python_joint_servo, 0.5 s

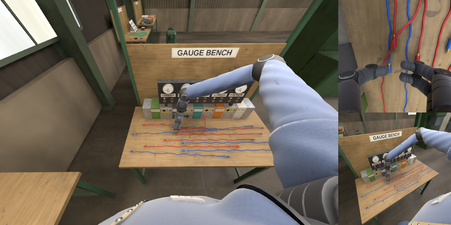R joints 89 34 -123 100 -50 -5 -16, 728 -161 50, 2 13 -99, -98 19 0, 22, tips 0 -23 159, 15 22 160, -15 22 160. Torso joints 919. Base. Camera 137 -17 884, 67 -9 -74, -14 -99 0
arm.servo_j([1.552, 0.590, -2.149, 1.737, -0.866, -0.079, -0.275])
arm.gripper.move(0.022)
arm.move_thumb(0.000, -0.023, 0.159)
arm.move_index(0.015, 0.022, 0.160)
arm.move_middle(-0.015, 0.022, 0.160)
torso.move(0.919)
base.move(0.000, 0.000, 0.000)

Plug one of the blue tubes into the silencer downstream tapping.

arm.servo_j([1.529, 0.561, -2.145, 1.707, -0.853, -0.090, -0.288])
arm.move_index(0.015, 0.021, 0.160)
arm.move_middle(-0.015, 0.021, 0.160)
